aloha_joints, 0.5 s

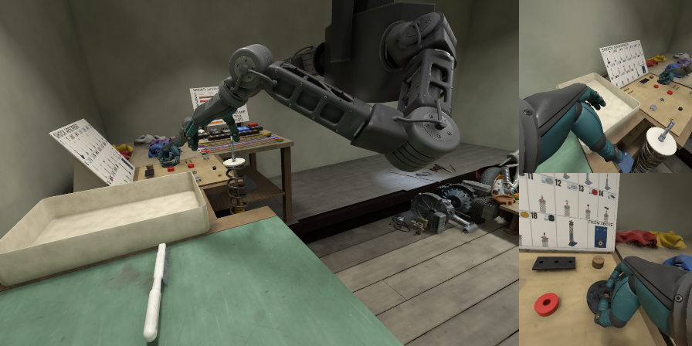R joints 75 48 -111 47 100 -19 38, 705 -500 829, 17 30 -94, 86 -50 0, 14, tips 18 26 106, 18 66 108, 6 43 72, -10 41 64. L joints 41 33 -29 102 64 -75 28, 577 109 1052, -16 -47 -87, -94 34 -1, 91, tips 15 6 124, 21 -99 125, 4 -100 125, -13 -99 121. Torso joints 374. Base. Camera 697 738 1182, -33 -88 -35, -93 37 -7
[0.719, 0.581, -0.508, 1.776, 1.123, -1.304, 0.487, 0.94, 0.015, 0.006, 0.124, 0.021, -0.099, 0.125, 0.004, -0.100, 0.125, -0.013, -0.099, 0.121, 1.311, 0.840, -1.935, 0.823, 1.752, -0.327, 0.661, 0.15, 0.018, 0.026, 0.106, 0.018, 0.066, 0.108, 0.006, 0.043, 0.072, -0.010, 0.041, 0.064, 0.374, 0.000, 0.000, 0.000]

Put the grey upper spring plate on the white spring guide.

[0.718, 0.582, -0.507, 1.776, 1.123, -1.304, 0.487, 0.94, 0.015, 0.006, 0.124, 0.021, -0.100, 0.125, 0.004, -0.100, 0.125, -0.013, -0.099, 0.122, 1.511, 0.938, -2.072, 1.082, 1.640, -0.387, 0.784, 0.00, 0.018, 0.040, 0.101, 0.020, 0.051, 0.100, 0.006, 0.044, 0.066, -0.010, 0.042, 0.058, 0.374, 0.000, 0.000, 0.000]
